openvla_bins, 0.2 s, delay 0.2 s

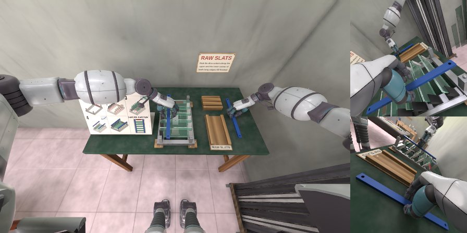R 437 -10 876, -6 58 81, -100 -5 -4, 16, tips 20 38 153, 33 74 154, 8 74 154. L -43 -15 754, 5 58 81, -100 5 2, 40, tips 21 -28 153, 34 -88 155, 9 -88 155. Base. Head 0 54. Camera 728, 0 -58 -81

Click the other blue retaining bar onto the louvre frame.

128 128 128 128 128 128 3 128 128 128 128 128 128 128 128 128 128 129 129 128 129 128 85 128 128 128 128 128 128 128 128 128 128 128 128 128 128
